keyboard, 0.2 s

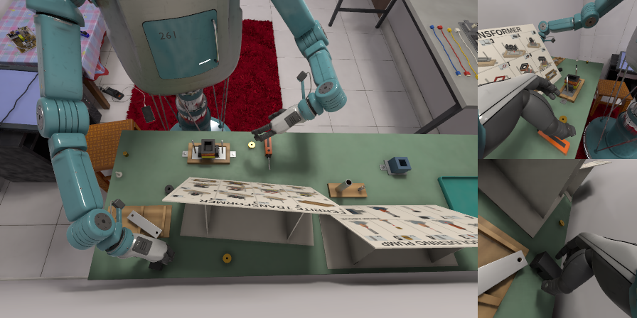R -189 721 27, -5 98 -20, 98 0 -20, 36, tips 15 11 124, 15 81 126, 6 44 74. L 119 636 423, -45 82 36, 63 0 78, 72, tips 15 -3 125, 23 -90 126, 6 -90 126. Base. Camera 1558, 5 90 42, 100 -6 0

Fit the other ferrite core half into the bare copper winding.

R> f3 x4 index 0 -1 0
